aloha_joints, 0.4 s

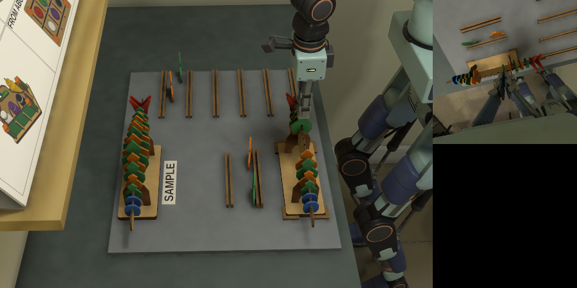R joints -46 21 -21 117 11 46 23, 389 194 193, -3 -1 -100, -8 -100 1, 3. Torso joints 403. Base. Camera 672 1150 1097, -6 -69 -72, -99 10 -1
[-0.808, 0.364, -0.370, 2.046, 0.191, 0.799, 0.400, 0.02, 0.403, 0.000, 0.000, 0.000]

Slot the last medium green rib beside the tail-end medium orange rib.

[-0.800, 0.385, -0.362, 2.055, 0.203, 0.769, 0.390, 0.00, 0.402, 0.000, 0.000, 0.000]
